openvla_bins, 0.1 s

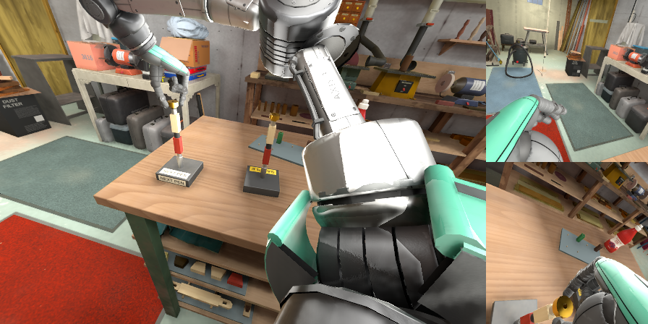R -190 -164 490, -9 83 55, 71 -34 62, 17, tips 15 25 124, 15 69 126, 7 44 66, -10 42 59, -22 41 54. L -351 -19 122, 4 13 99, 93 35 -9, 96, tips 15 12 123, 21 -106 124, 4 -106 125, -13 -107 122, -28 -104 102. Base. Head -52 30. Camera 1321, 9 -82 -56

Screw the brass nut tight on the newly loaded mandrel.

128 128 128 131 93 105 52 128 128 128 128 128 128 128 128 129 128 128 128 128 128 128 128 128 128 128 128 128 255 128 128 128 128 128 128 128 128 128 128 128 128 128 128 128 128 128 128 128 128
